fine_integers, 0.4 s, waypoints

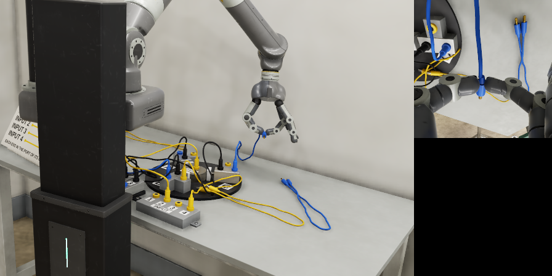R 479 -294 183, -18 -6 -98, 32 -95 -1, 5, tips 0 -17 158, 30 103 174, 0 12 161, -30 94 176. Base. Camera -1023 -729 636, 88 38 -30, 41 -91 6
47903,-29393,18292,30604,5097,-2882,530,0,-1682,15837,3034,10266,17358,0,1178,16092,-3034,9410,17607,0,0,0

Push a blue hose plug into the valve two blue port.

47056,-20980,18244,31321,2066,-131,0,0,42,14725,3034,10744,17012,0,-1586,14128,-3034,9483,17597,3,-1,4
